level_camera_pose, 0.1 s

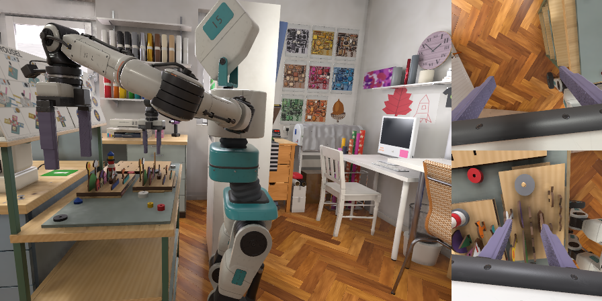R -382 240 1291, -1 100 0, 99 1 -12, 58. L -360 127 572, 0 100 0, -4 0 100, 128. Base. Camera 416, 1 17 99, 100 -4 0
R405560573499600500599501488058 L410532393500600500496500600128 B500500500

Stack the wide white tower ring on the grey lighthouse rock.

R406559559500600500599500488058
